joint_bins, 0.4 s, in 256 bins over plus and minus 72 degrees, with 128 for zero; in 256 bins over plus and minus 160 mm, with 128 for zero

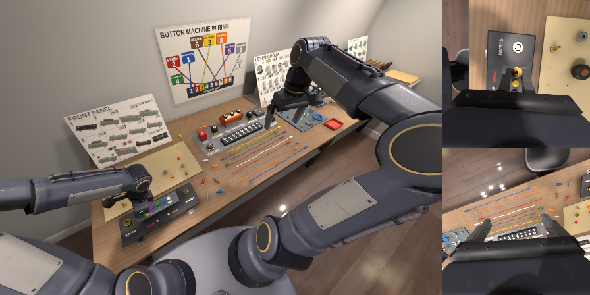R joints 25 2 19 82 -21 94 -8, 380 -367 355, 0 0 -100, 0 100 0, 110. L joints 20 32 37 126 -62 68 -14, 335 230 78, -8 34 -94, 97 24 1, 20. Torso joints 493. Base. Camera 46 -25 704, 62 -20 -75, -31 -95 0

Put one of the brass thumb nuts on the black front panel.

128 128 128 128 128 128 128 255 128 128 128 128 128 128 128 82 128 128 128 128
